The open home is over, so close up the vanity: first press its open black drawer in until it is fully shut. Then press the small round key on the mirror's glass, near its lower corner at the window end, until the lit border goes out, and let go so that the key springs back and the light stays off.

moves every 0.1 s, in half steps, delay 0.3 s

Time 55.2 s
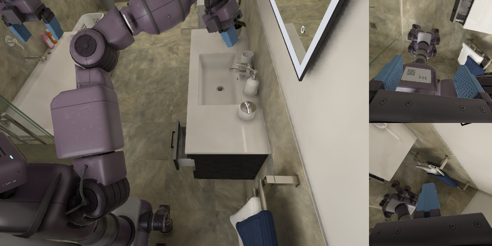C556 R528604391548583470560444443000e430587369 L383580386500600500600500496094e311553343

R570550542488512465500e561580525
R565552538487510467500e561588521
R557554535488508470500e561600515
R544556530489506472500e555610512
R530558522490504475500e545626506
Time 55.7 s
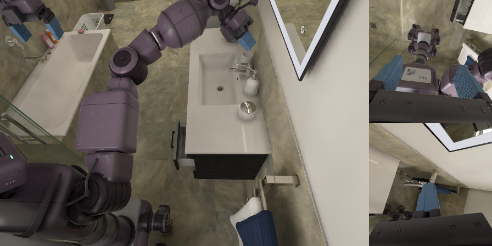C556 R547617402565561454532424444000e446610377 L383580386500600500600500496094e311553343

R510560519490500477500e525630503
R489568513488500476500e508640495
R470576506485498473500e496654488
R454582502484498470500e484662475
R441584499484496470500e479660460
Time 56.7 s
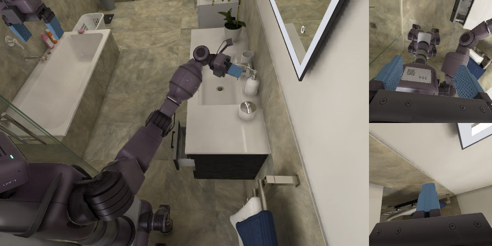C556 R536655408585508448489406467000e450685367 L383580386500600500600500496094e312553343

R427574489479482481500e477590421
R427574489480482484500e477580421
R427578489480480486500e477570421
R428578492479478488500e473562419
R429578490480476490500e475554420
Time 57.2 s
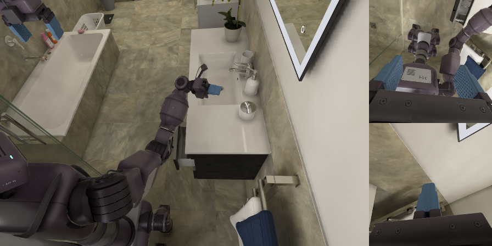C556 R516677405591483463475405482000e443711346 L383580386500600500600500496094e312553343

R429580490481474495500e473548419
R428582492480474497500e474542422
R430584493479474498500
R430586493478472500500
R431586491478472502500
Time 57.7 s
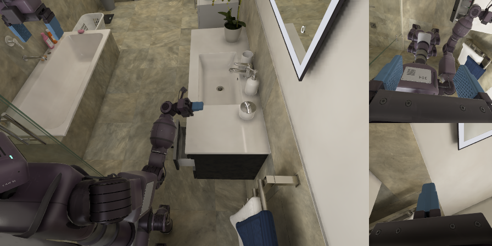C556 R496699403595472489471404494000e435726324 L383580386500600500600500496094e312553343

R433588491477472504500
R434590492476472508500
R434592492477472510500
R435592490476472512500
R437594491475474514500
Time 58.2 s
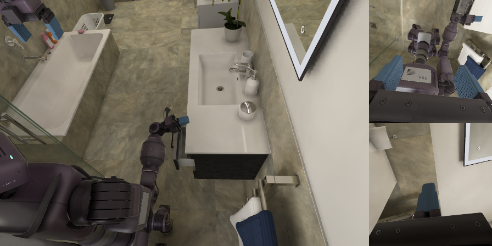C556 R477723401595477521475404508000e427732305 L383580386500600500600500496094e312553343

R438596489475476514500e491506456
R440598490473476515500e498504461
R443600487472478517500e489502466
R443600487472480517500
R445602488472482517500
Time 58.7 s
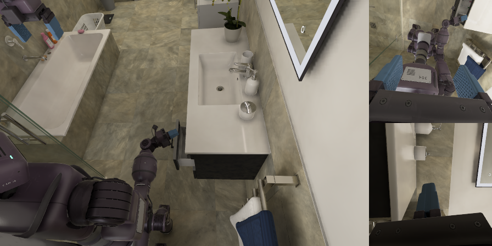C556 R460749399589497546484405525000e422734292 L383580386500600500600500496094e312553343

R449604487469486518500
R454604485469488520500
R459606484468488518500
R466606483468490518500
R479596483471494515500e499498519
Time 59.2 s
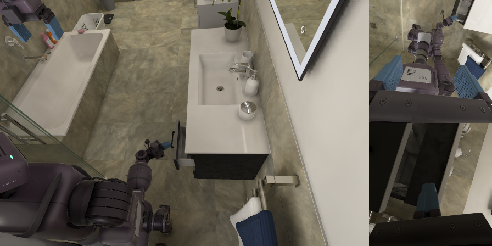C556 R446777395579526556494413548000e416733289 L383580386500600500600500496094e312553343

R497576486481496510500
R517552489490498505500
R528524494
R536506496
R541500499499500502500
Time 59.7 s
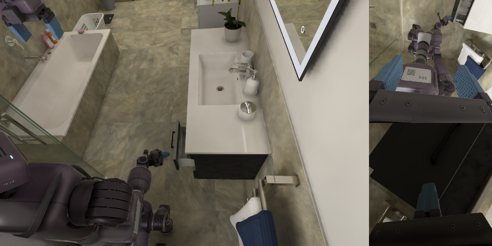C556 R442799391572545552500424565000e416733293 L383580386500600500600500496094e311553343

R548500499
R556500498
R563500498
R563500496
R563500496
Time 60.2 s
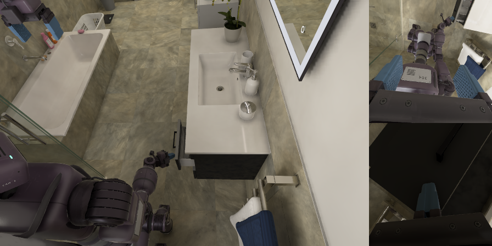C556 R454800390572547552501425566000e421734292 L383580386500600500600500496094e311553343

R559500497
R552500498
R544500497
R535500498
R528500500
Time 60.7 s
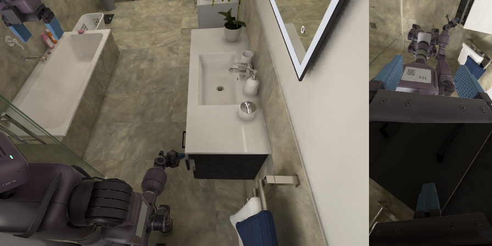C556 R469800389572546552501425566000e428735291 L383580386500600500600500496094e311553343

R519498501
hold
hold
hold
R480492501
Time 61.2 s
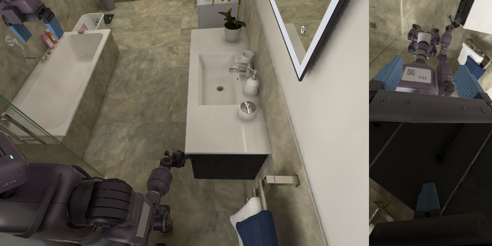C556 R475800389572546552501425566000e431735291 L383580386500600500600500496094e311553343

R459478501501498498500
R444452500507496492500
R445426498511494487500
R449408498515492484500
R460398498515494484500
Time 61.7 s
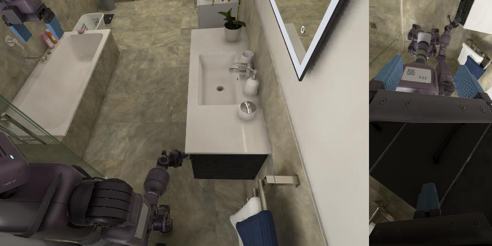C556 R468795389572544554498424565000e426735288 L383580386500600500600500496094e312553343

R470392499513496483500e478496462
R478388500510500485500e482496469
R493388502509502486500
R505388504507504488500
R522390504506508490500
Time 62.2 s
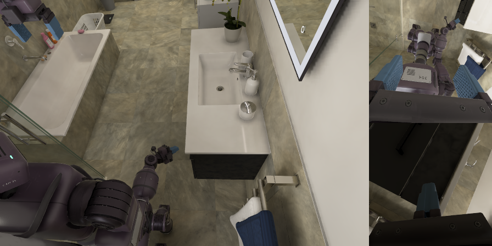C556 R458768389574527561484418555000e418734277 L383580386500600500600500496094e311553343

R536394505504510491500
R551400507503512493500e504502523
R559408508500512494500e513504533
R567412509500514496500e518504541
R572416508500516496500
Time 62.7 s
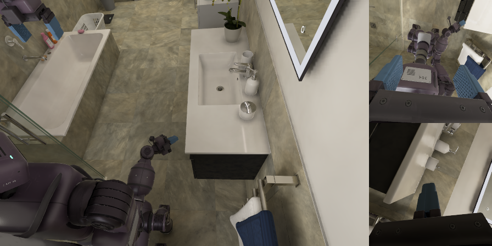C556 R465739390581518556481418553000e415733279 L383580386500600500600500496094e312553343

R574418509497516497500
R574420509497516497500
R574420507497516497500
R574420507497516497500e544494564
R573418506496514499500e550492566
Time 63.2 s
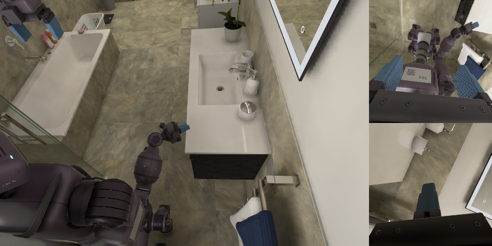C556 R484716392588515544485419557000e421734292 L383580386500600500600500496094e311553343

R573416506496514499500e549488568
R570416507499514497500e548482570
R568414507499512497500e551478569
R566414506499512497500e553474567
R566412506500512496500e556470566
